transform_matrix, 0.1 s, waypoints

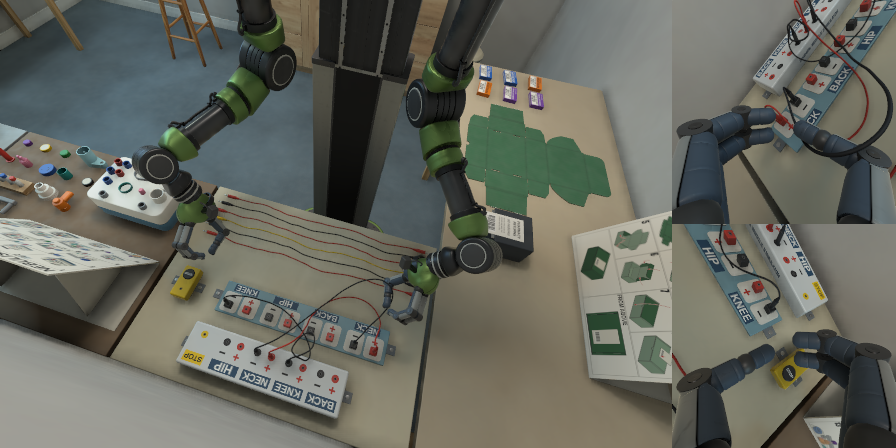R 432 -226 120, 65 33 -68, 75 -42 51, 17, tips 0 -18 130, 12 17 131, -12 17 131. L 430 222 110, 74 -44 -51, -67 -52 -53, 18, tips 0 18 130, 12 -17 130, -12 -17 131. Base. Camera 664 124 810, -52 -10 -85, -28 96 6
right matrix: 0.120 0.749 0.652 0.432 0.846 -0.421 0.327 -0.226 0.519 0.512 -0.684 0.120; gripper: 0.017; thumb: 0.000 -0.018 0.130; index: 0.012 0.017 0.131; middle: -0.012 0.017 0.131
left matrix: 0.029 -0.669 0.743 0.430 -0.735 -0.518 -0.438 0.222 0.678 -0.533 -0.507 0.110; gripper: 0.018; thumb: 0.000 0.018 0.130; index: 0.012 -0.017 0.130; middle: -0.012 -0.017 0.131
base: 0.000 0.000 0.000

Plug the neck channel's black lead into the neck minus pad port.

right matrix: 0.116 0.843 0.526 0.408 0.922 -0.288 0.258 -0.245 0.368 0.455 -0.810 0.099; index: 0.012 0.017 0.130
left matrix: 0.071 -0.799 0.598 0.406 -0.844 -0.367 -0.391 0.241 0.531 -0.477 -0.700 0.091; gripper: 0.017; thumb: 0.000 0.018 0.129; index: 0.012 -0.016 0.130
